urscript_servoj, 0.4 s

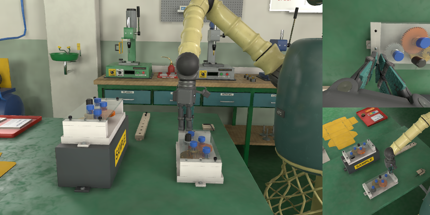R joints 134 19 50 120 122 55 98, 577 19 941, -1 1 -100, 40 92 0, 8. Torso joints 552. Base. Camera 761 1029 1271, -9 -97 -25, -100 8 2
servoj([2.3402, 0.3361, 0.8779, 2.0895, 2.1305, 0.9590, 1.7164])
rq_move(237)
set_torso([0.552])
set_base([0.000, 0.000, 0.0000])

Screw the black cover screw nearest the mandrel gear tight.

servoj([2.4480, 0.2260, 0.7537, 2.0748, 2.2863, 0.8415, 2.3860])
rq_move(255)
set_base([0.000, 0.000, 0.0003])
